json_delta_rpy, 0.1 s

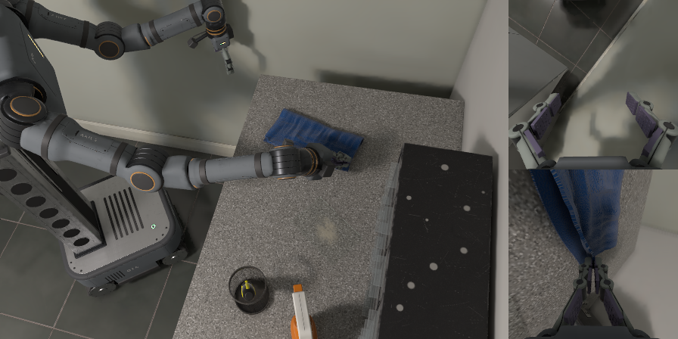R 736 -523 907, 72 11 -68, 62 34 71, 2. L 623 75 763, 0 0 -100, 0 100 0, 106. Camera 384 -1047 1949, 12 50 -86, 91 -40 -11

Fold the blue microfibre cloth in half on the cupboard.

{"right": {"position": {"x": 0.2, "y": 0.2, "z": -0.2}, "rotation": {"roll": 0.1, "pitch": -0.1, "yaw": 0.0}, "grip": 0.00}}
